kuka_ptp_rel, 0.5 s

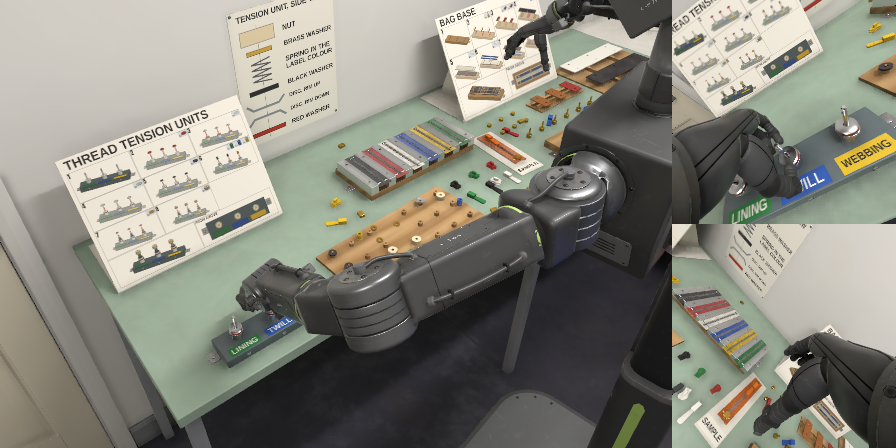R joints 35 91 -21 126 -103 71 -142, 442 -358 291, 0 0 -100, 100 0 0, 81, tips 13 -10 103, 18 89 104, 3 90 105, -11 90 102, -24 88 86. L joints 84 76 -117 88 102 -21 1, 503 425 46, -4 -19 -98, -100 9 2, 18, tips 14 -18 91, 14 -60 92, 6 -37 61, -8 -34 53, -18 -33 49. Torso joints 778. Base. Camera -157 873 933, 54 -53 -65, -72 -69 -4

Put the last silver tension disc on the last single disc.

L: PTP_REL {A1 7.01, A2 3.71, A3 2.44, A4 9.31, A5 -12.61, A6 -8.79, A7 13.96}
L: GRIP(18.9)
L: SET_index({index_x 0.0, index_y -0.9, index_z 0.0})
L: SET_ring({ring_x 0.0, ring_y 1.0, ring_z 2.3})
